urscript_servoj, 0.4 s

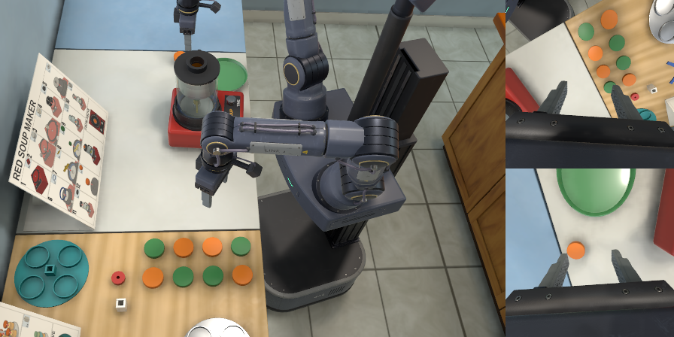R joints 71 14 44 96 -29 66 0, 356 -478 1001, 0 0 -100, 33 94 0, 66. L joints -12 19 6 80 -21 88 -25, 462 179 1143, 0 0 -100, 71 71 0, 68. Torso joints 519. Base. Camera 657 751 2168, -24 -49 -83, -94 32 9
servoj([1.2455, 0.2425, 0.7601, 1.6832, -0.5149, 1.1541, 0.0028]) # right
rq_move(102) # right
servoj([-0.2135, 0.3314, 0.1109, 1.3959, -0.3649, 1.5301, -0.4298]) # left
rq_move(98) # left
set_torso([0.519])
set_base([0.000, 0.000, 0.0000])

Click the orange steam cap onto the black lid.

servoj([1.2062, 0.4532, 0.6758, 1.5680, -0.6415, 1.0864, 0.0110]) # right
servoj([-0.2139, 0.3310, 0.1109, 1.3958, -0.3653, 1.5310, -0.4297]) # left
set_base([0.000, 0.000, 0.0005])
